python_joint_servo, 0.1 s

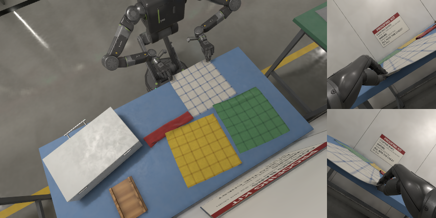R joints 52 57 -108 134 -49 -80 108, 387 -158 867, 70 12 -71, 70 7 71, 0, tips 13 40 125, 20 48 125, 6 50 126, -10 41 57, -22 41 52. L joints 51 58 -107 133 -49 -78 108, 389 159 867, 70 -12 -71, -70 7 -71, 0, tips 16 -43 125, 27 -49 125, 6 -47 125, -10 -41 57, -22 -41 52. Torso joints 289. Base. Camera 1019 -484 2019, -36 13 -92, 48 87 -6
right.servo_j([0.905, 0.990, -1.886, 2.331, -0.860, -1.394, 1.888])
right.gripper.move(0.000)
right.move_thumb(0.013, 0.040, 0.125)
right.move_index(0.020, 0.048, 0.125)
right.move_middle(0.006, 0.050, 0.126)
right.move_ring(-0.010, 0.041, 0.057)
right.move_little(-0.022, 0.041, 0.052)
left.servo_j([0.891, 1.004, -1.861, 2.329, -0.859, -1.364, 1.890])
left.gripper.move(0.000)
left.move_thumb(0.016, -0.043, 0.125)
left.move_index(0.027, -0.049, 0.125)
left.move_middle(0.006, -0.047, 0.125)
left.move_ring(-0.010, -0.041, 0.057)
left.move_little(-0.022, -0.041, 0.052)
torso.move(0.289)
base.move(0.000, 0.000, 0.000)

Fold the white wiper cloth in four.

right.move_thumb(0.018, 0.072, 0.110)
right.move_index(0.019, 0.034, 0.118)
right.move_middle(0.004, 0.034, 0.117)
right.move_little(-0.022, 0.042, 0.051)
left.move_thumb(0.018, -0.072, 0.110)
left.move_index(0.019, -0.036, 0.120)
left.move_middle(0.005, -0.035, 0.117)
left.move_ring(-0.010, -0.042, 0.056)
left.move_little(-0.021, -0.041, 0.052)
